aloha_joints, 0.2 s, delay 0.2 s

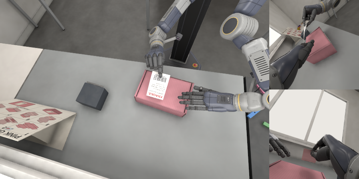R joints 90 -43 -59 86 90 -52 -118, 539 -19 179, 81 42 -40, 47 -8 88, 0, tips 15 42 123, 17 52 125, 6 45 63, -10 43 56, -22 41 51. L joints 0 46 35 50 22 -102 -103, 562 187 90, 5 -17 -98, -13 98 -18, 28, tips 56 -104 74, 26 -141 101, 4 -153 101, -18 -145 97, -39 -123 85. Torso joints 658. Base. Camera 806 44 682, -30 -25 -92, -41 91 -11
[-0.008, 0.799, 0.615, 0.873, 0.377, -1.782, -1.804, 0.29, 0.056, -0.104, 0.074, 0.026, -0.141, 0.101, 0.004, -0.153, 0.101, -0.018, -0.145, 0.097, -0.039, -0.123, 0.085, 1.568, -0.749, -1.026, 1.505, 1.571, -0.907, -2.063, 0.00, 0.015, 0.042, 0.123, 0.017, 0.052, 0.125, 0.006, 0.045, 0.063, -0.010, 0.043, 0.056, -0.022, 0.041, 0.051, 0.658, 0.000, 0.000, 0.000]

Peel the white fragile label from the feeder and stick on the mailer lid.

[-0.035, 0.789, 0.615, 0.874, 0.384, -1.758, -1.791, 0.29, 0.056, -0.104, 0.074, 0.026, -0.143, 0.097, 0.004, -0.153, 0.101, -0.018, -0.145, 0.097, -0.039, -0.122, 0.086, 1.597, -0.773, -0.973, 1.378, 1.675, -0.959, -2.214, 0.00, 0.016, 0.051, 0.120, 0.018, 0.042, 0.120, 0.006, 0.045, 0.063, -0.010, 0.043, 0.055, -0.021, 0.041, 0.052, 0.658, 0.000, 0.000, 0.000]
